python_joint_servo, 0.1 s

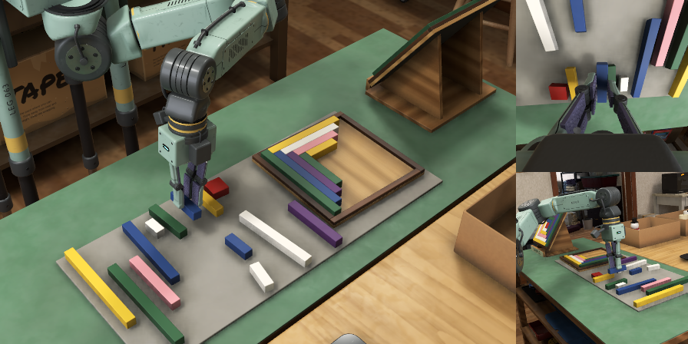R joints -60 102 74 122 -111 -92 -63, 614 -45 880, 0 -9 -100, -3 -100 9, 17. Torso joints 570. Base. Camera 1419 -580 1769, -57 50 -66, 66 75 0
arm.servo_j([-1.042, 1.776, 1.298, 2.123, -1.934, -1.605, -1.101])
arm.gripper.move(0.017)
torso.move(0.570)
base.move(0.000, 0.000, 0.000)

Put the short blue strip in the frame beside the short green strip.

arm.servo_j([-1.158, 1.731, 1.288, 2.080, -1.922, -1.636, -0.948])
arm.gripper.move(0.011)
